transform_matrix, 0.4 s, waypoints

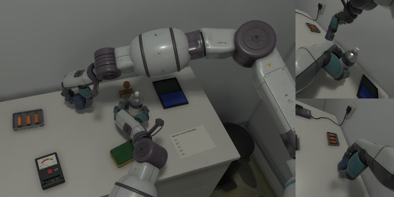R 936 -261 73, -1 0 -100, 99 10 -1, 44, tips 21 21 153, 30 86 154, 5 85 154. L 739 -348 65, 14 -90 -42, -99 -15 0, 42, tips 22 -28 153, 30 -89 154, 6 -92 154. Camera 456 285 988, 22 -58 -78, -89 -45 8
right matrix: -0.104 0.994 -0.011 0.936 0.995 0.104 0.002 -0.261 0.003 -0.011 -1.000 0.073; gripper: 0.044; thumb: 0.021 0.021 0.153; index: 0.030 0.086 0.154; middle: 0.005 0.085 0.154
left matrix: 0.061 -0.988 0.141 0.739 -0.418 -0.153 -0.896 -0.348 0.907 -0.004 -0.422 0.065; gripper: 0.042; thumb: 0.022 -0.028 0.153; index: 0.030 -0.089 0.154; middle: 0.006 -0.092 0.154

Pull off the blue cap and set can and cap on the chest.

right matrix: -0.105 0.994 -0.006 0.937 0.995 0.105 0.003 -0.260 0.004 -0.006 -1.000 0.025; gripper: 0.029; thumb: 0.022 0.051 0.147; index: 0.029 0.067 0.149; middle: 0.006 0.076 0.151
left matrix: 0.061 -0.988 0.142 0.739 -0.417 -0.154 -0.896 -0.348 0.907 -0.005 -0.422 0.062; gripper: 0.028; thumb: 0.024 -0.055 0.146; index: 0.030 -0.071 0.150; middle: 0.006 -0.085 0.152
